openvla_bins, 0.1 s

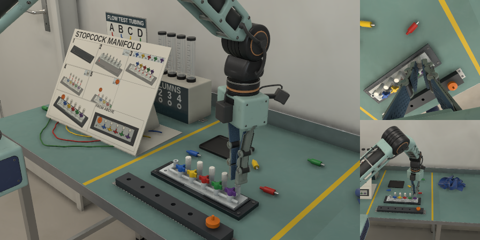R 122 111 861, 1 92 40, 43 36 -83, 12. Base. Camera 520, -1 -92 -40

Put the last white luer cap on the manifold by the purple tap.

129 128 128 128 128 128 0 128 128 128
